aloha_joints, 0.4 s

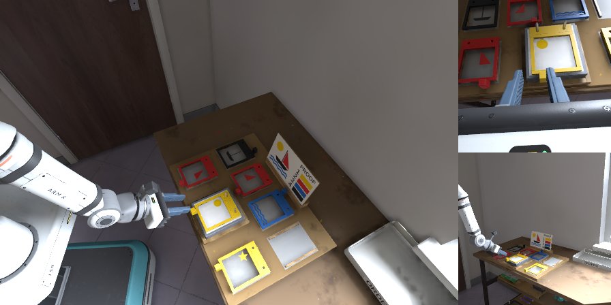R joints -7 23 143 -21 -38 6, 535 107 868, 71 31 -63, 40 -92 0, 33. Torso joints 437. Base. Camera 657 -212 1548, 3 59 -81, 100 -5 0
[-0.120, 0.405, 2.494, -0.368, -0.657, 0.109, 0.30, 0.437, 0.000, 0.000, 0.000]

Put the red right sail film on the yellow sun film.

[-0.371, 0.320, 2.537, -0.069, -0.560, 0.032, 0.30, 0.437, 0.000, 0.000, 0.000]
